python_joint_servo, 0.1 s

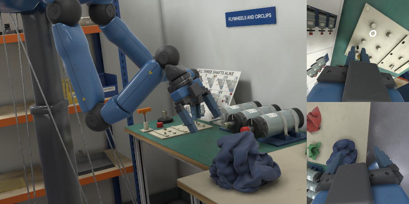R joints 12 6 125 0 -105 33, 506 -306 260, 43 -9 -90, -65 -72 -24, 94. L joints 56 37 41 0 -79 -96, 392 672 49, 0 0 -100, -64 -77 0, 19. Torso joints 753. Camera 595 -1547 562, -19 97 -18, 98 17 -11
right.servo_j([0.209, 0.102, 2.186, -0.001, -1.832, 0.573])
right.gripper.move(0.094)
left.servo_j([0.973, 0.652, 0.722, 0.004, -1.377, -1.669])
left.gripper.move(0.019)
torso.move(0.753)

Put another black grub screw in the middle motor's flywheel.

left.servo_j([0.973, 0.659, 0.697, 0.004, -1.359, -1.669])
